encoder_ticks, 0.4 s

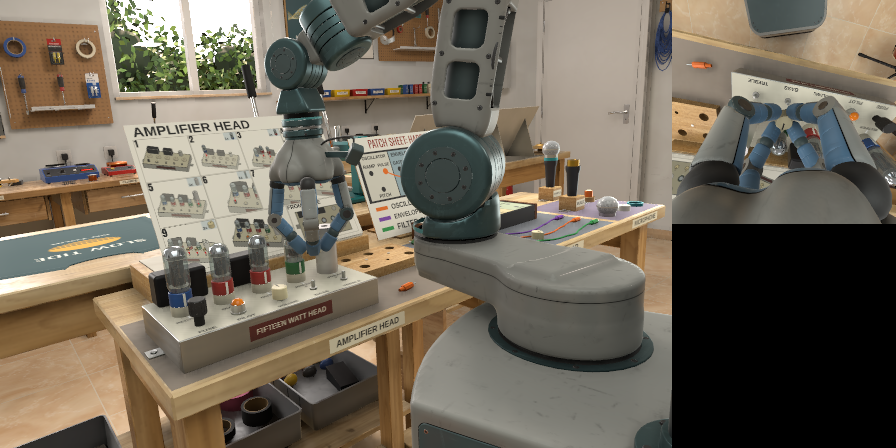R joints 25 -33 -18 137 0 61 -31, 427 -41 119, -1 0 -100, 78 62 -1, 17, tips 0 -18 156, 18 0 156, 0 18 157, -18 0 156. Torso joints 557. Base. Camera -30 525 306, 57 -79 -22, -82 -58 -7
2336,1668,1847,3607,2051,2745,1697,17,0,-18,156,18,0,156,0,18,157,-18,0,156,557,0,0,2048

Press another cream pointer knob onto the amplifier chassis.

2327,1665,1890,3653,2048,2651,1686,2,0,-8,152,2,0,148,0,3,149,-2,0,148,557,0,0,2048
